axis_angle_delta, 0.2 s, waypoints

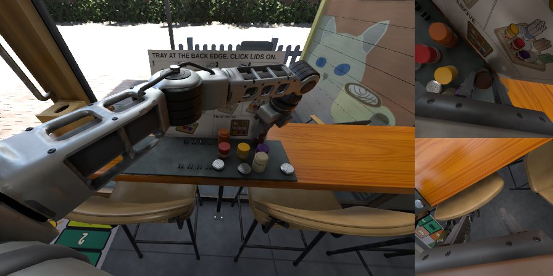R 422 -416 183, 0 0 -100, 0 -100 0, 70. L 555 -36 72, 16 20 -97, 77 -64 0, 38. Base. Head 17 43. Camera 120 24 411, 70 22 -68, 29 -96 0

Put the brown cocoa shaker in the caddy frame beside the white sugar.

right position: 0.0 0.0 0.0
left position: -1.2 3.6 5.7; rotation: -0.50 -0.74 0.45 0.6; gripper: 0.0
base: 0.0 0.0 0.0
head: -0.1 0.0
